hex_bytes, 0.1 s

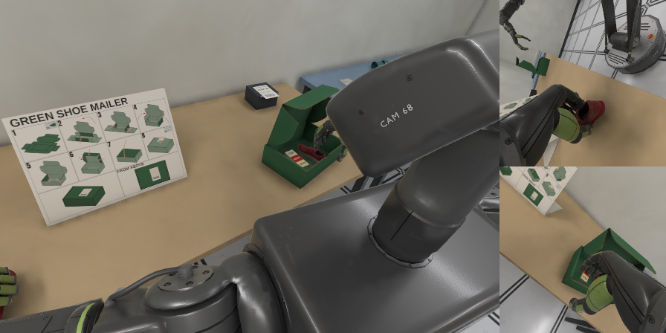R 294 517 684, 1 100 -1, -68 1 74, 60, tips 15 9 124, 21 84 125, 4 85 125, -13 85 122, -28 87 109. L -459 694 286, -8 93 35, -97 0 -23, 23, tips 16 -25 124, 21 -64 126, 4 -62 125, -13 -63 122, -27 -61 109. Base. Camera 1516, 8 66 75, 99 -12 0

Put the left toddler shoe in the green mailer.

8008008008008008005EF8008008008008008008008008008008008008008008007847FC6DB800800800EB6800800800800800800800800800800800800800800800800800800
